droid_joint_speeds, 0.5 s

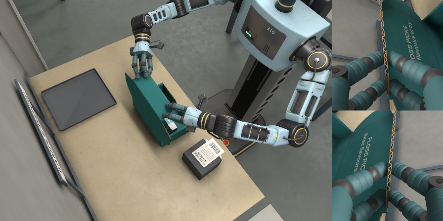R joints 40 40 -26 95 91 -56 -14, 603 -126 250, 48 80 -35, 50 8 86, 0, tips 19 -4 131, 19 10 131, -19 7 131, -19 -7 131. L joints 46 32 -32 92 86 -55 -11, 608 58 250, 44 -83 -36, -49 11 -86, 0, tips 19 4 131, 19 -9 131, -19 -7 131, -19 7 130. Torso joints 676. Base. Camera 923 434 1133, -31 -38 -87, -83 56 5

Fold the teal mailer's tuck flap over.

[-0.34, 0.00, 0.11, 0.17, -0.07, 0.38, -0.72, 1.00, 0.000, -0.003, 0.004, 0.000, 0.006, 0.003, 0.000, 0.007, 0.005, 0.000, -0.005, 0.002, -0.29, 0.03, 0.05, 0.17, -0.09, 0.39, -0.68, 1.00, 0.000, 0.004, 0.003, 0.000, -0.006, 0.004, 0.000, -0.005, 0.004, 0.000, 0.003, 0.002, 0.000, 0.000, 0.000, 0.000]
